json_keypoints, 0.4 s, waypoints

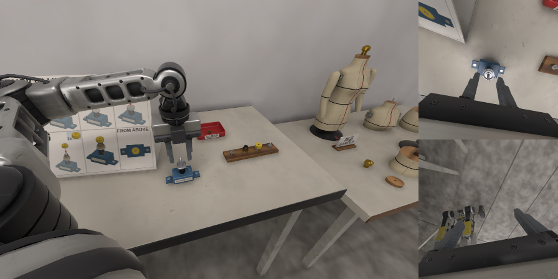R 303 -359 147, 0 0 -100, 0 -100 0, 110. L 335 332 87, -1 1 -100, 80 -60 -1, 38. Base. Head 38 36. Camera 109 54 397, 64 50 -58, 61 -79 0
{"right": {"points": [303.1, -358.7, 267.5, 303.1, -293.7, 147.5, 303.1, -423.7, 147.5]}, "left": {"points": [335.9, 331.3, 206.8, 358.1, 314.6, 86.6, 312.0, 349.6, 87.1]}, "base": [0.0, 0.0, 0.000], "head": [0.662, 0.624]}

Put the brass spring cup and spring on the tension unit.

{"right": {"points": [302.5, -359.7, 267.2, 302.5, -294.7, 147.2, 302.5, -424.7, 147.2]}, "left": {"points": [390.0, 310.5, 246.8, 412.6, 293.7, 126.6, 366.4, 328.5, 127.0]}, "base": [-0.3, -0.1, 0.000], "head": [0.660, 0.624]}
